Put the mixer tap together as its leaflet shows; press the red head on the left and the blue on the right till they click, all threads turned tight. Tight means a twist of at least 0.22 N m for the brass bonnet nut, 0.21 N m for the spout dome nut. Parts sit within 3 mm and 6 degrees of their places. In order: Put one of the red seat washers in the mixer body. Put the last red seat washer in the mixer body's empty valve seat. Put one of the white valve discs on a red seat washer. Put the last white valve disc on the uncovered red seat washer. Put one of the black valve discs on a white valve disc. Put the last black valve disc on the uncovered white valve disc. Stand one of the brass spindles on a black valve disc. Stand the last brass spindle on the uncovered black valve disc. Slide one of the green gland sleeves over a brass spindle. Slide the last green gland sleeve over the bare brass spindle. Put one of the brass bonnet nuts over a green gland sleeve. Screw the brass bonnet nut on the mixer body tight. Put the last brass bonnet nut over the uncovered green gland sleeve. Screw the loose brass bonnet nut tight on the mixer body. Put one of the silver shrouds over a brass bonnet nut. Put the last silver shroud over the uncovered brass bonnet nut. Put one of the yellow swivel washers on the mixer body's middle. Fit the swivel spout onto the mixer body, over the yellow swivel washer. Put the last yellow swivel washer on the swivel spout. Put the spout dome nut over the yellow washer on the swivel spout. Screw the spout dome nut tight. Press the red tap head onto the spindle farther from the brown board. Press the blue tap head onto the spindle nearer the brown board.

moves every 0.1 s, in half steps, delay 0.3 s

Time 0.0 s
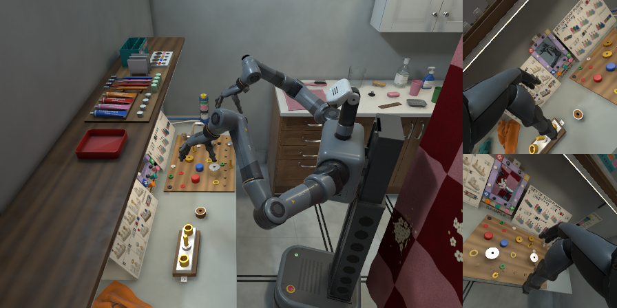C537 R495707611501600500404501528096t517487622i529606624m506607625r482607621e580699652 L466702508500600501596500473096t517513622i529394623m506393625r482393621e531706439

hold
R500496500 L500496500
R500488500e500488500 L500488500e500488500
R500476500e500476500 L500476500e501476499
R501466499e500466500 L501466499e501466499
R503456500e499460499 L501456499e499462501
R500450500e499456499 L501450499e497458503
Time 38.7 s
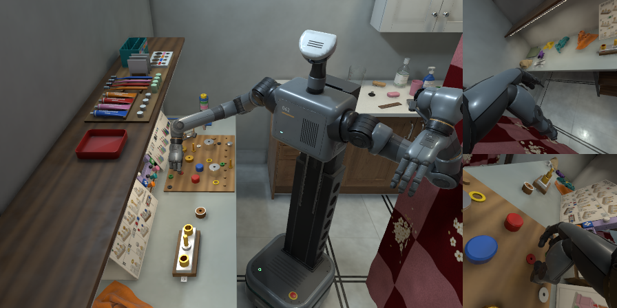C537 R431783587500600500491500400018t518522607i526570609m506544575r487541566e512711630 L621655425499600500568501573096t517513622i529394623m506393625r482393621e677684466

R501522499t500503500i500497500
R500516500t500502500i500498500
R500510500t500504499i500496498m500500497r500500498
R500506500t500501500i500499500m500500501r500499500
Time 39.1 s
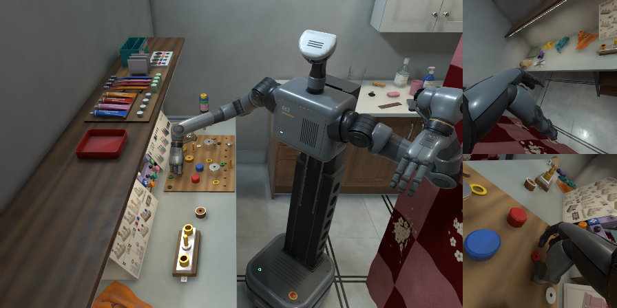C537 R431788587500600500491500400017t518523607i526569609m506544575r487541566e512712628 L621655425499600500568501573096t517513622i529394623m506393625r482393621e677684466

Rt500501500i500498500m500501500
Rt500502500i500497500m500500498r500500498
Ri500497499r500500497
Rt500503499i500497499m500500497
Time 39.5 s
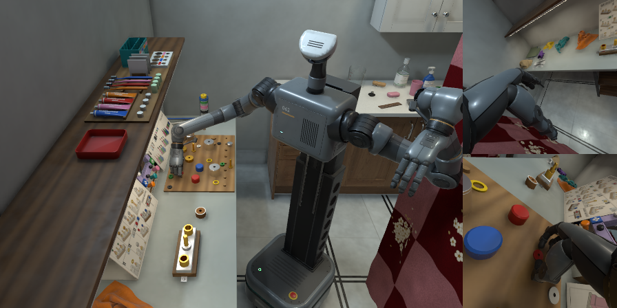C537 R431789587499600500491500400013t518525607i526566608m506544574r487540566e511713628 L621655425499600500568501573096t517513622i529394623m506393625r482393621e677684466

Rt500503500i500497500m500500497r500500497
Rm500500497r500500497
R500502500m500500497
Rt500503500i500497500m500500497r500501497
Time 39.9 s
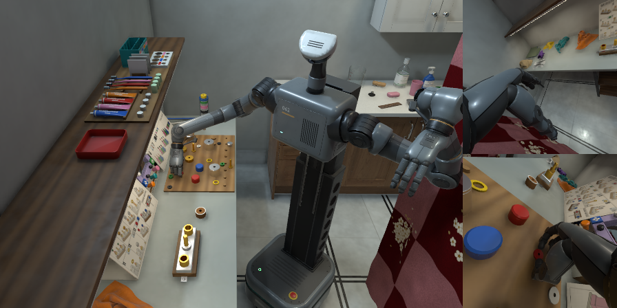C537 R431790587500600500491500400010t518527606i525563608m506544570r487540563e511713628 L621655425499600500568501573096t517513622i529394623m506393625r482393621e677684466

Ri500497499m500500497
R500502500
R500494500
R500482497
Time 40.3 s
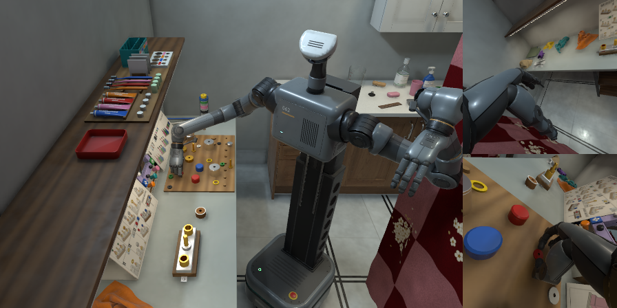C537 R431789587500600500491500400009t517528607i525563608m506544566r487541559e511713628 L621655425499600500568501573096t517513622i529394623m506393625r482393621e677684466

R503472480500504500500t501504499i500497499r500501499
R509468461500508500500
R515468435500512500500
R518470415500514500500i500496499
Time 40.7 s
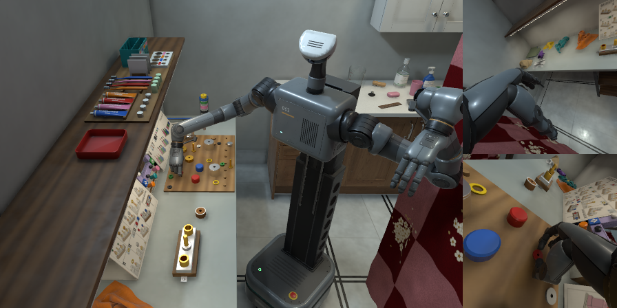C537 R431787586500600500491500400008t517528607i525562608m506544566r487541559e512712629 L620655425499600500568501573096t517513622i529394623m506393625r482393621e677684466

R520472403500516500500
R518472398499518499500
R518472396499518499500
R520474394500518500500
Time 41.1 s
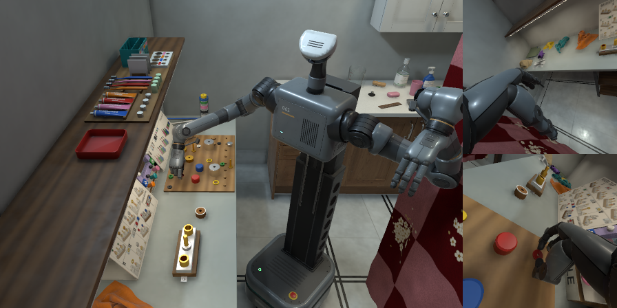C537 R434780571500600500482500402008t517529607i525562609m506544565r487542558e515712630 L621655425499600500568501573096t517513622i529394623m506393625r482393621e677684466

R520474394499518501500
R521476396499518501500e498540455
R521478396500518500500
R520478394500518500500
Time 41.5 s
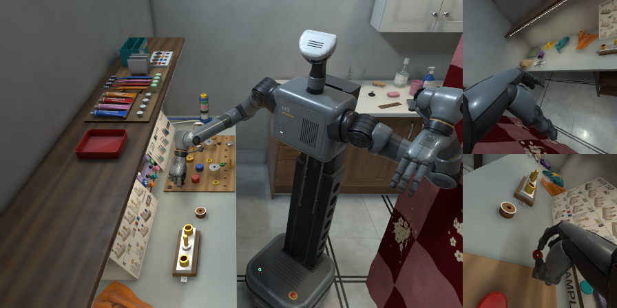C537 R439774546500600500467500406008t517529608i525562609m506544565r487542558e514718624 L621655425499600500568501573096t517513622i529394623m506393625r482393621e677684466

R520478394500518500500
R521480396499518499500
R521480396497520500500
R520480397499520501500
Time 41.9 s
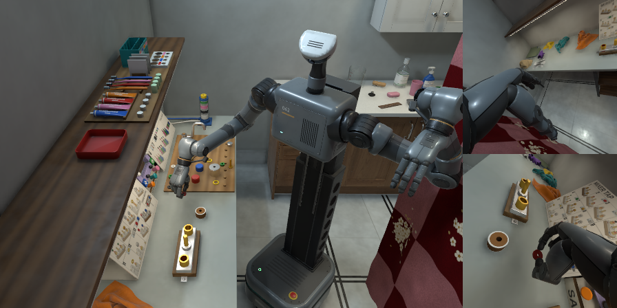C537 R444769523500600500455500411008t517529608i525562609m506544565r487542558e512727611 L621655425499600500568501573096t517513622i529394623m506393625r482393621e677684466

R520480397500518500500
R520482400500516500500
R518486410500514500500
R515490427500512500500
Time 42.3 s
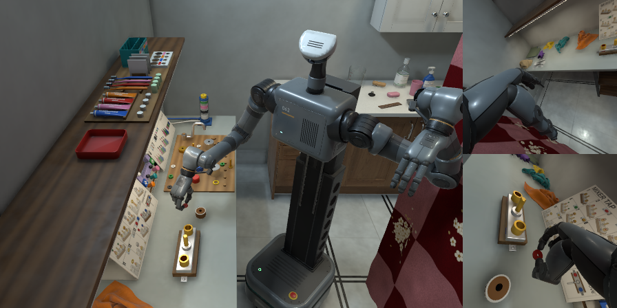C537 R449765500500600500442500418008t517529608i525562609m506544565r487542558e510733594 L621655425499600500568501573096t517513622i529394623m506393625r482393621e677684466

R509494449500510500500
R506500469
R503500486499502501500
R501500496
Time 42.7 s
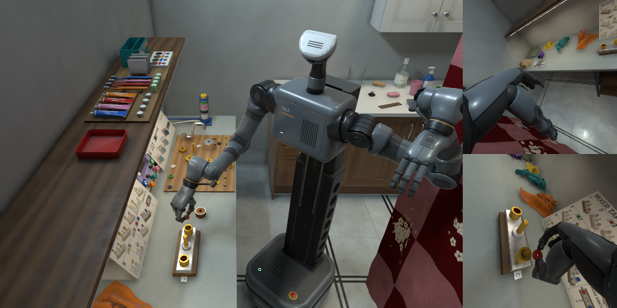C537 R452763484500600500435500424008t517529608i525562609m506544565r487542558e508735579 L621655425499600500568501573096t517513622i529394623m506393625r482393621e677684466

hold
hold
hold
hold
hold
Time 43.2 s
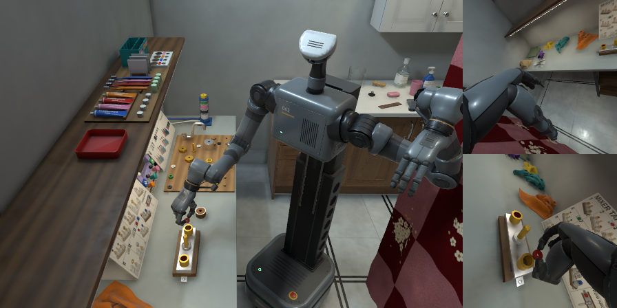C537 R452763482500600500434500425008t517529608i525562609m506544565r487542558e508735578 L621655425499600500568501573096t517513622i529394623m506393625r482393621e677684466

R501506501
R501514501
R503524500
R503528500
R501528499
R500524500
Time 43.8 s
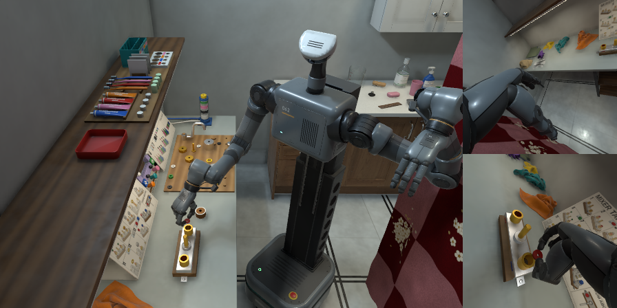C537 R452765482500600500434500425008t517529608i525562609m506544565r487542558e509736578 L621655425499600500568501573096t517513622i529394623m506393625r482393621e677684466

R500516500
R500510500
R500506500
hold
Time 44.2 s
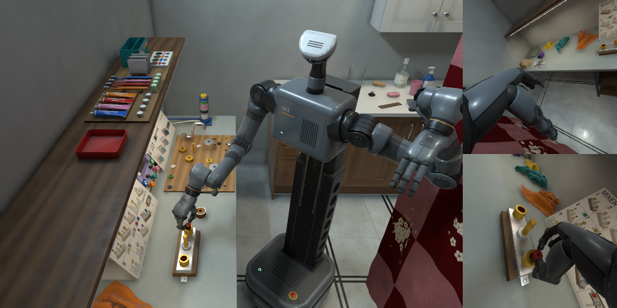C537 R453770482500600500434500425008t517529608i525562609m506544565r487542558e510736579 L621655425499600500568501573096t517513622i529394623m506393625r482393621e677684466

hold
hold
hold
hold
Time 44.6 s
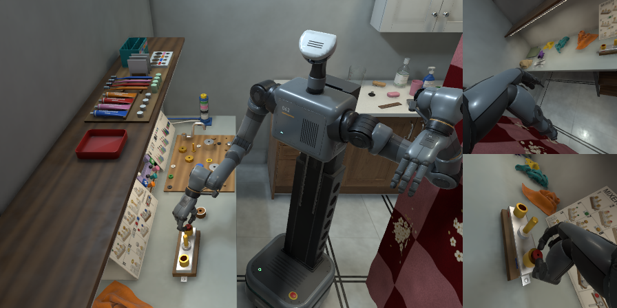C537 R453772482500600500434500425008t517529608i525562609m506544565r487542558e511736579 L621655425499600500568501573096t517513622i529394623m506393625r482393621e677684466

hold
R500502500
R500504500
R500506500
R500506500
R500506500
R500508500
hold
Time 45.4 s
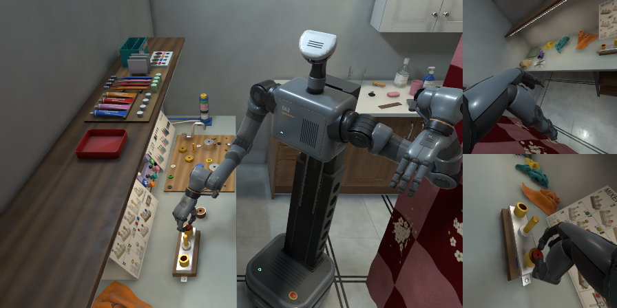C537 R453773482500600500434500425008t517529608i525562609m506544565r487542558e511736579 L621655425499600500568501573096t517513622i529394623m506393625r482393621e677684466

hold
hold
hold
hold
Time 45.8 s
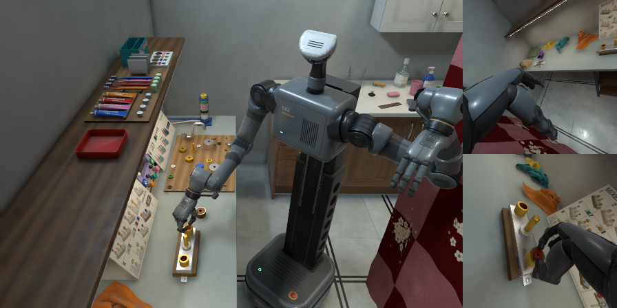C537 R453773482500600500434500425008t517529607i525562609m506544565r487542558e511736579 L621655425499600500568501573096t517513622i529394623m506393625r482393621e677684466

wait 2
Rt501502499i500498499
Rt500499500i500499500
Ri500501500
Rt500498500i500502500
Rt500497500i500503500
Ri500504500
Rt500497500
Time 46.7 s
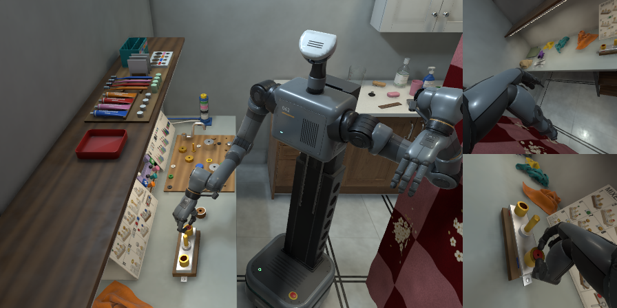C537 R453774482500600500434500425008t517528607i525562609m506544565r487542558e511736579 L621655425499600500568501573096t517513622i529394623m506393625r482393621e677684466

Ri500503501
Rt500498501
Rt500499501
Rt500500501
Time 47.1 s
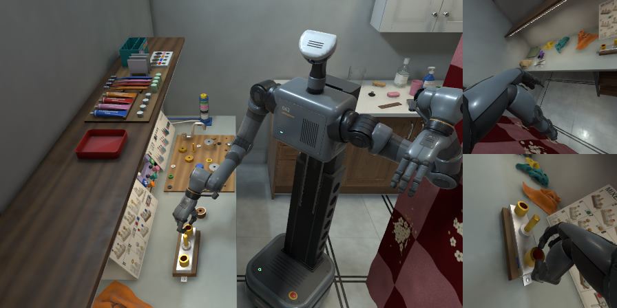C537 R453774482500600500434500425014t517524607i526566608m506544565r487542558e511736579 L621655425499600500568501573096t517513622i529394623m506393625r482393621e677684466

Rt500501500
hold
R499496501t500497500i500505500m500500504r500499503
R498486507500502500500i501506500m500500506r500499505
R497478525501508499500t500498500i500504500m500500506r500498506
R498478555503518500500i500500499m500500505r500499505
R497482581503528500500i500498500r500500504
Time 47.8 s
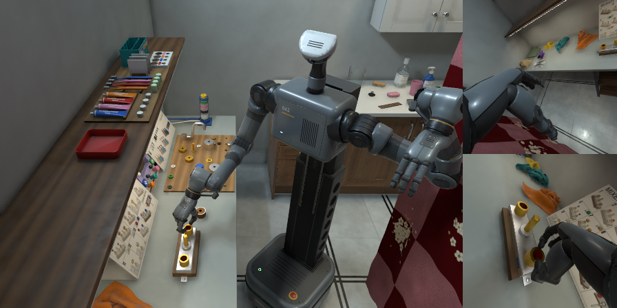C537 R453773482500600500434500425015t517524607i526568609m506544566r487542558e511736579 L621655425499600500568501573096t517513622i529394623m506393625r482393621e677684466

R494484598503532500500m500500502
R493486605503534500500
R491490606506536500500m500500501r500500501
R489492606506536500500
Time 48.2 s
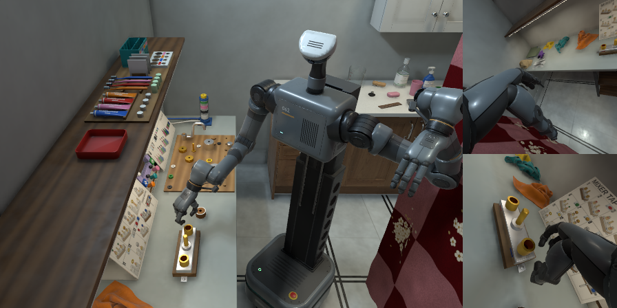C537 R452769493500600501425501433019t517522607i526571609m506544573r487540565e515737585 L621655425499600500568500573096t517513622i529394623m506393625r482393621e677684466

R489494606504536499500
R489494606504536499500
R489494606504534501500
R489496606504534501500
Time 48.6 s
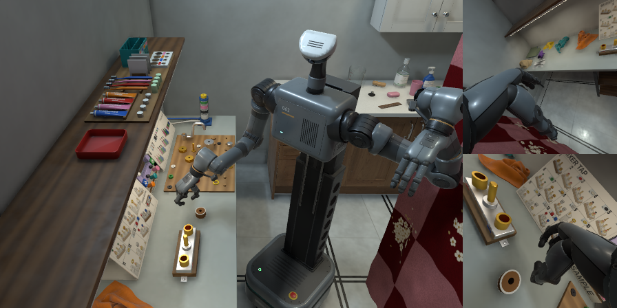C537 R450766519500600504409502458018t517522607i526570609m506544575r487541567e527736597 L621655425499600500568501573096t517513622i529394623m506393625r482393621e677684466

R487498607506536500500
R487498607504536499500
R489500606504536499500
R489500606506536500500
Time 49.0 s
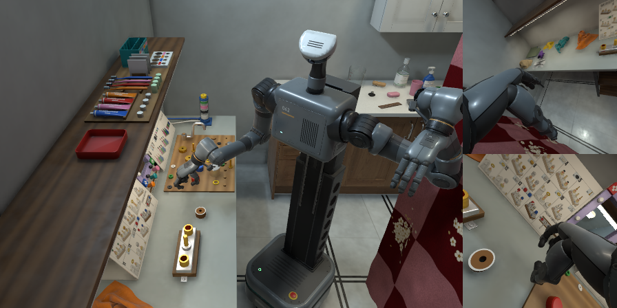C537 R447765542501600506401502483018t517522607i526570609m506544575r487541567e536734603 L621655425499600500568501573096t517513622i529394623m506393625r482393621e677684466

R489500606506534500500
R490500605504534501500e517488520
R491502606504536501500e511484528
R491504606506536500500e508486523
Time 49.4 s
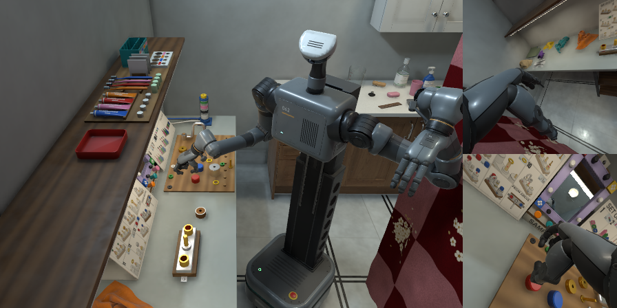C537 R445765562503600507400503507018t517522607i526570609m506544575r487541567e541733606 L621655425499600500568501573096t517513622i529394623m506393625r482393621e677684466

R494504606504534499500e507486524
R497506606503534500500e505488523
R499506605504536501500e505492514
R501508605506536500500
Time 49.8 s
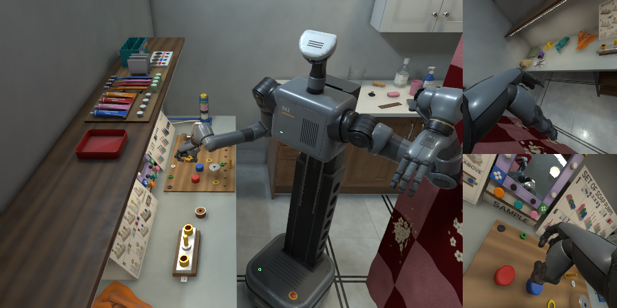C537 R443765588506599509407502536018t517522607i526570609m506544575r487541567e545729612 L621655425499600500568501573096t517513622i529394623m506393625r482393621e677684466

R503512606506534500500
R507514605503534500500
R511516603503534500500
R516522602506534500500
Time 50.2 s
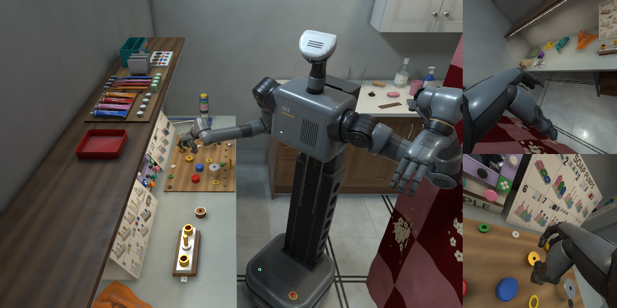C537 R442767611508599510419501559018t517522607i526570609m506544575r487541567e546728614 L621655425499600500568501573096t517513622i529394623m506393625r482393621e677684466

R520528601506532500500e501494507
R523532589503528500500e503494509
R524536574503524500500e506498503
R523538553503518500500
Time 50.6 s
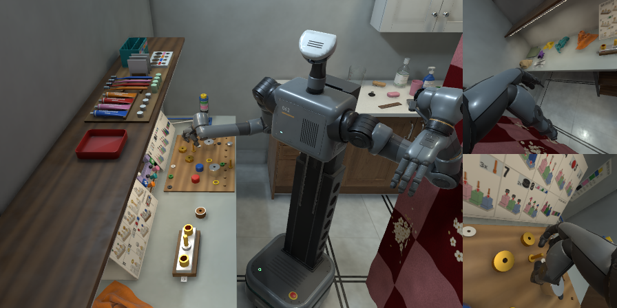C537 R445771634511599510437499578018t517522607i526570609m506544575r487541567e546728615 L621655425499600500568501573096t517513622i529394623m506393625r482393621e677684466

R517536529503510500500
R508526511
hold
hold
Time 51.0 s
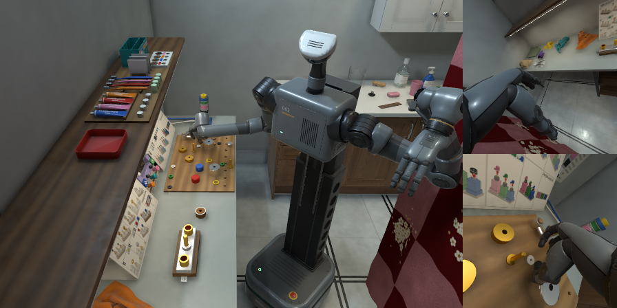C537 R450779648512599509450498587018t517522607i526570609m506544575r487541567e547728615 L621655426499600500568501573096t517513622i529394623m506393625r482393621e677684466

hold
hold
hold
hold
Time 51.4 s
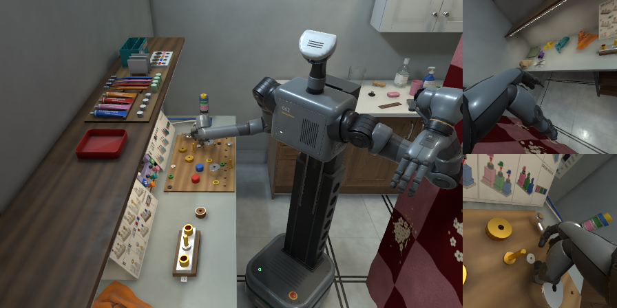C537 R450781649512599510450497587018t517522607i526570609m506544575r487541567e547728614 L621655425499600500568501573096t517513622i529394623m506393625r482393621e677684466

hold
R501504501
R503508503
R503514503e503496506
R503520503e503492511
R503520503e501494507
R501520501
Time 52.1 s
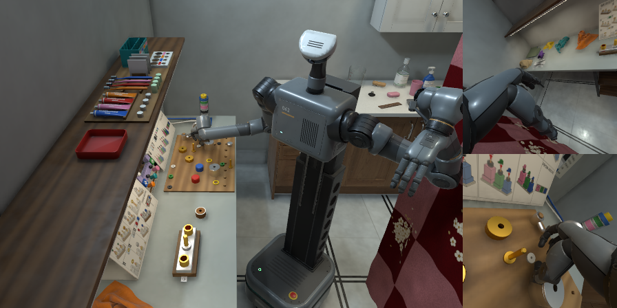C537 R451783649512599510450498587018t517522607i526570609m506544575r487541567e547727615 L621655425499600500568501573096t517513622i529394623m506393625r482393621e677684466

R500514500
R499510499
hold
hold
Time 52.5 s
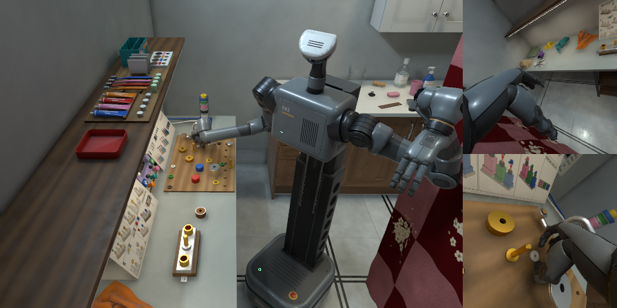C537 R451787650512599510450498587018t517522607i526570609m506544575r487541567e547727615 L621655425499600500568501573096t517513622i529394623m506393625r482393621e677684466

hold
R501504501
R501510501
R500512500
R499508499
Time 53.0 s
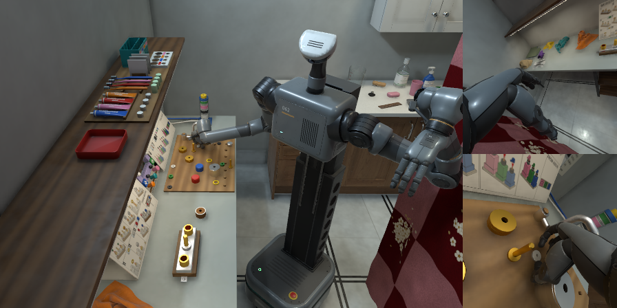C537 R451787649512599510450497587018t517522607i526570609m506544575r487541567e547727615 L621655425499600500568501573096t517513622i529394623m506393625r482393621e677684466

hold
hold
hold
Rt500503500i500499500
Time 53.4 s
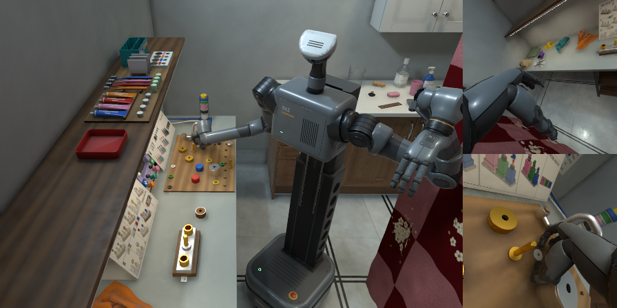C537 R451789650512599510451497587017t517523607i526570609m506544575r487541567e547727615 L621655425499600500568501573096t517513622i529394623m506393625r482393621e677684466

Rt500502500i500498500m500500499r500500499
Rt501504499i500496499m500500497r500500497
hold
Rm500500497r500500497
R500500500t500502500i500498500m500500497r500500497
Rm500500497r500500497
Rt500502500i500498500m500500497r500500497
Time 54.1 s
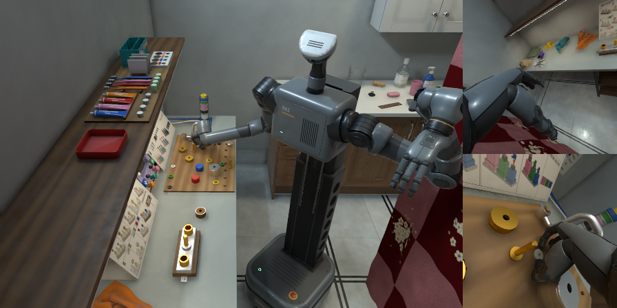C537 R451789649512599510450497587012t518526606i526566608m506544572r487541564e547727615 L621655425499600500568501573096t517513622i529394623m506393625r482393621e677684466

R500498500t500502500i500498500m500500497r500500497
R500490500t500502500i500498500m500500497r500501498
R500478500t500503500i500498500r500501498
R494462494500498500500i500498500m500501498r500501499
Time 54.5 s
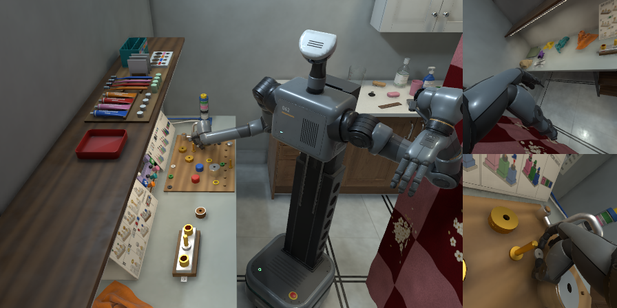C537 R451789649512599510450497587009t518528607i526564608m506544568r487541560e547727615 L621655425499600500568501573096t517513622i529394623m506393625r482393621e677684466

R490450484500496500500t500501500m500501500
R479440464500492500500m500500501r500500501
R471438444500488500500m500499502r500500502e486498508
R467440426499482499500t500502500m500499502
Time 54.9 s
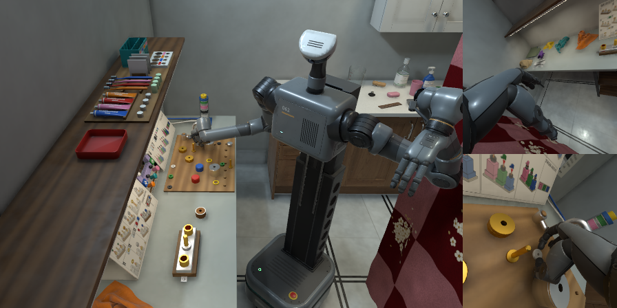C537 R450783648512599510450497586008t518529607i525563608m506544565r487542558e547727615 L621655425499600500568501573096t517513622i529394623m506393625r482393621e677684466

R469446416499478499500m500500502r500500502
R472452408497476500500t500502499
R474456405497476500500
R479462404499474499500e476504498
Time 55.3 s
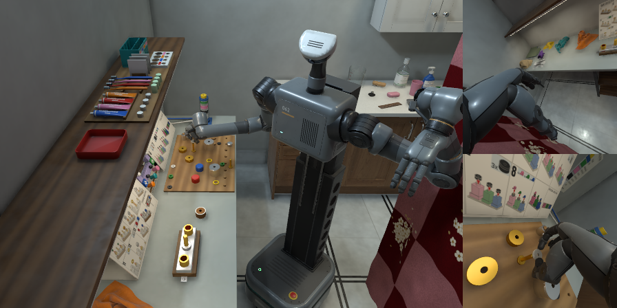C537 R444769633511599511439498579008t518529608i525563608m506544568r487542560e544727616 L621655425499600500568501573096t517513622i529394623m506393625r482393621e677684466

R482466401497472500500e476504498
R487470398497472500500e477506494
R490472398497472500500e475506491
R493476395497470500500
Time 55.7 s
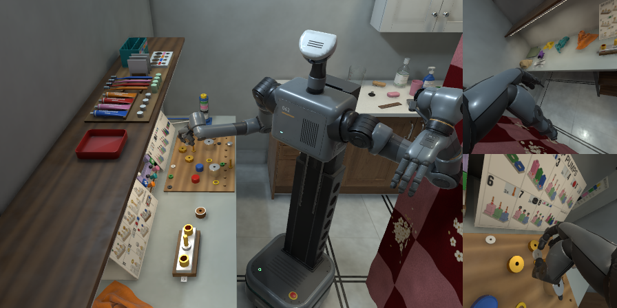C537 R439760612509599512424499566008t517529607i525563608m506544568r487542561e539728615 L621655425499600500568501573096t517513622i529394623m506393625r482393621e677684466

R496478395497470500500t500503499i500498499
R499478395496470499500
R501480395496470499500r500500499
R503484394497468500500m500500499
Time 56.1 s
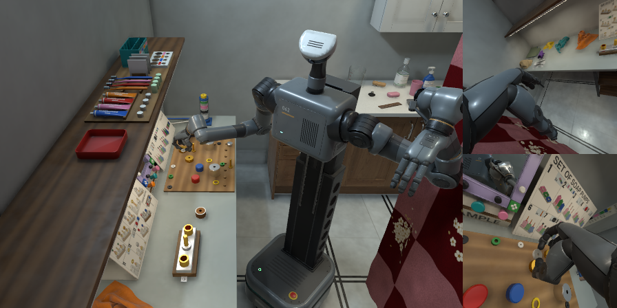C537 R438755589506599512412499547008t517529607i525563608m506544568r487542561e534730613 L621655425499600500568501573096t517513622i529394623m506393625r482393621e677684466

R504486395499468499500e463506483
R509486394497468500500t501503499i500497499e462504481
R509488394497468500500m500500499e464506477
R511490394497468500500t501504499r500500499e462508470
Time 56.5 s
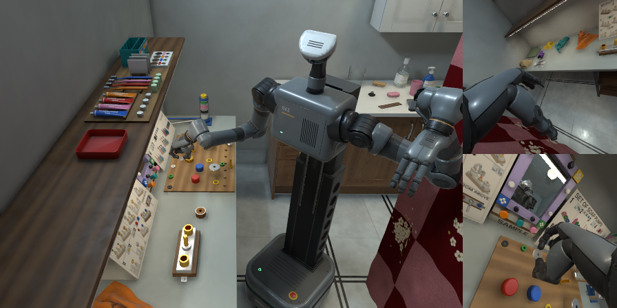C537 R438751566504599512403501526008t517529607i525563608m506544568r487542560e527732608 L621655425499600500568501573096t517513622i529394623m506393625r482393621e677684466

R511490394496468499500m500500499e464506466
R513492396496468499500m500500499r500500498e464506463
R514494394496468499500i500496499m500500499e465504461
R514498394497468500500i500497499
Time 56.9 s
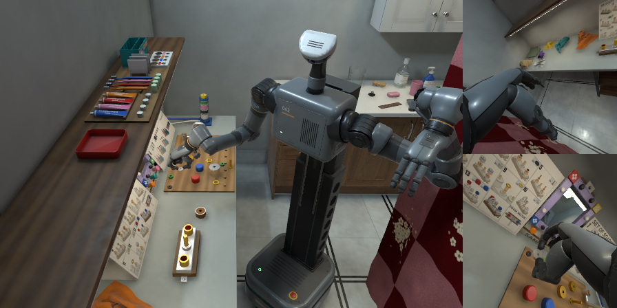C537 R441749543501599511400501502008t518529607i525563609m506544567r487542559e518733602 L621655425499600500568501573096t517513622i529394623m506393625r482393621e677684466

R514498394497468500500
R514500394497468500500i500496498
R516502393496468499500m500500499
R517504394496466499500
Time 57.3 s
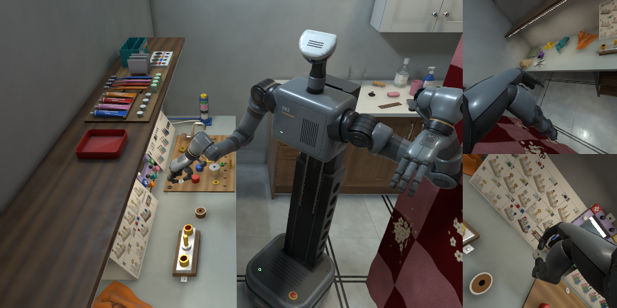C537 R444748520499600510402502478008t518529608i525563609m506544566r487542558e511734593 L621655425499600500568501573096t517513622i529394623m506393625r482393621e677684466

R516506396497466500500
R514510394496468501500
R514512394494468500500
R513514396496468499500
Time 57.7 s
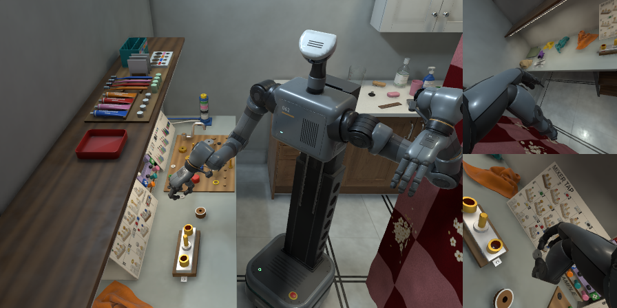C537 R448749497498600508411502455008t518529608i525563609m506544565r487542558e504733581 L621655425499600500568501573096t517513622i529394623m506393625r482393621e677684466

R511518397497468500500
R511524397497468500500
R510530398496470499500
R507538401496470499500
